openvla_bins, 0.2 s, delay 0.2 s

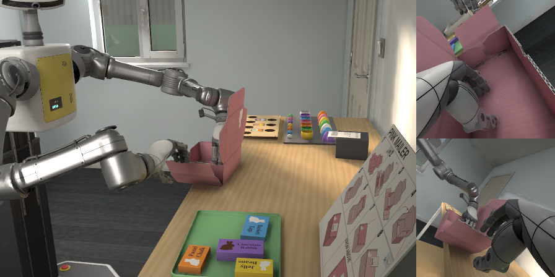R -92 80 1161, 40 49 77, 34 -86 37, 49, tips 12 13 134, 25 77 135, 6 78 135, -11 78 132. L 39 92 1449, 4 96 27, 10 -27 96, 49, tips 13 -18 134, 25 -83 135, 7 -83 135, -11 -83 132. Base. Camera 1347, -3 -96 -28

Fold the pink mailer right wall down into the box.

127 139 131 127 120 126 93 128 130 128 128 127 128 128 128 128 128 128 128 128 128 128 128 128 128 82 128 128 128 128 128 128 128 128 128 128 128 128 128 128 128
